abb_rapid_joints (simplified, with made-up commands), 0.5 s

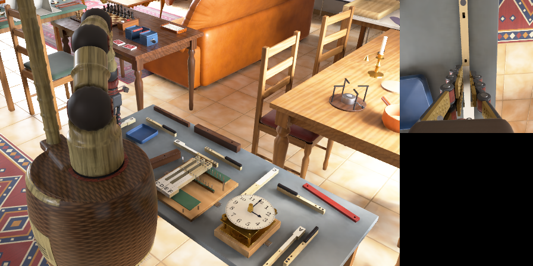R joints -58 56 26 61 0 35 -129, 396 595 30, 0 0 -100, -13 99 0, 11. Torso joints 340. Base. Camera -385 -969 1095, 54 64 -54, 77 -64 2
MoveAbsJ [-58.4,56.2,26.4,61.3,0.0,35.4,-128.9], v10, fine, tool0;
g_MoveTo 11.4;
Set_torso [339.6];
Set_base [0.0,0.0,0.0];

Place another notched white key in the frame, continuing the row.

MoveAbsJ [-56.7,45.6,28.8,70.0,0.1,34.9,-129.5], v150, fine, tool0;
g_MoveTo 0.0;
Set_base [0.1,0.0,0.0];
